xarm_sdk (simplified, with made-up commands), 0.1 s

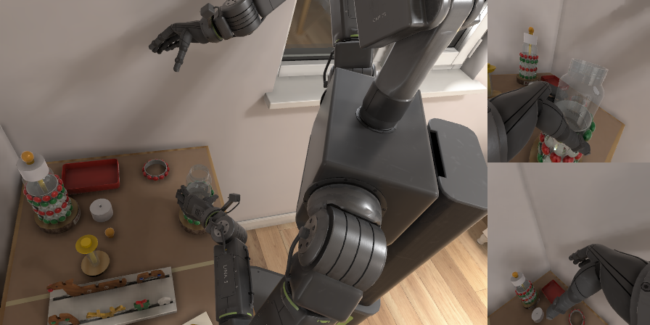R 502 -170 480, 39 59 -71, 83 -56 0, 81, tips 13 -10 103, 18 89 104, 3 90 105, -11 90 102, -24 88 86. L 367 -69 138, 16 -83 -54, -99 -13 -10, 81, tips 12 9 104, 17 -89 104, 4 -91 105, -10 -89 102, -23 -85 87. Base. Camera 203 464 915, 7 -66 -74, -96 -26 14
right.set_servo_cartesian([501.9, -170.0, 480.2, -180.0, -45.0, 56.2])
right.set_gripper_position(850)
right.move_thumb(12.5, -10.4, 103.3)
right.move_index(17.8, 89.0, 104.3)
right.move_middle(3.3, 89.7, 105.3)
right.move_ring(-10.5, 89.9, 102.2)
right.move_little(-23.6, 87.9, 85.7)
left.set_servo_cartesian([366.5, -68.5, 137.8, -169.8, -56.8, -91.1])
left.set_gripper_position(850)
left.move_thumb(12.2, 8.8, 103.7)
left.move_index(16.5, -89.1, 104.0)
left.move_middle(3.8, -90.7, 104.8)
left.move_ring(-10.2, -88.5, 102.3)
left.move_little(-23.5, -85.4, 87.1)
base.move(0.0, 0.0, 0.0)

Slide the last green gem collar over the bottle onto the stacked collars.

right.set_servo_cartesian([501.0, -170.1, 480.6, -180.1, -45.1, 56.3])
right.move_ring(-10.6, 89.9, 102.2)
left.set_servo_cartesian([366.3, -68.5, 135.3, -169.9, -56.7, -91.0])
left.set_gripper_position(755)
left.move_thumb(11.1, -0.2, 106.7)
left.move_index(16.5, -84.1, 106.0)
left.move_middle(3.8, -83.7, 106.8)
left.move_ring(-10.3, -86.8, 102.8)
left.move_little(-23.5, -82.4, 88.1)
